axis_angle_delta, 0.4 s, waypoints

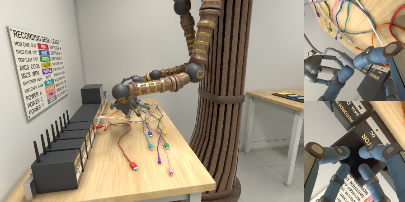R 557 -251 179, 89 -26 -37, 20 96 -18, 31, tips 0 -25 179, 25 0 179, 0 25 179, -25 0 179. L 517 78 116, -16 -83 -53, 13 52 -84, 7, tips 0 12 162, 115 0 177, 0 -15 163, -116 0 177. Base. Camera 535 1170 436, -14 -96 -25, -99 15 -3

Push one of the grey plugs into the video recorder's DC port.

right position: -0.8 6.5 1.4; rotation: -0.53 -0.33 0.78 17.6; gripper: 3.1; index: 0.0 0.0 0.0; middle: 0.0 0.0 0.0; ring: 0.0 0.0 0.0
left position: -0.5 -2.5 2.5; rotation: -0.91 0.24 0.34 17.7; gripper: 0.0; thumb: 0.0 -0.5 -0.4; index: 0.1 0.0 0.0; middle: 0.0 0.9 -0.6; ring: 0.0 0.0 0.0
base: 0.0 0.0 0.0
